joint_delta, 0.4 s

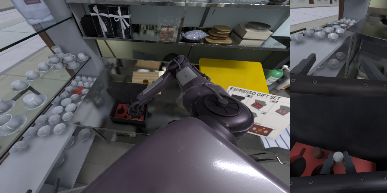R joints 74 45 -123 104 -37 -65 -14, 485 -273 901, 61 -35 -71, -50 -87 0, 22. L joints -40 56 -13 94 20 25 -135, 407 373 909, 90 -33 -29, -35 -94 -4, 110. Torso joints 874. Base. Head -42 52. Camera 110 -49 1578, 46 -41 -79, -67 -74 0

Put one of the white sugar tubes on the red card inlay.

R499494492493512502497492 B500500500 E500500
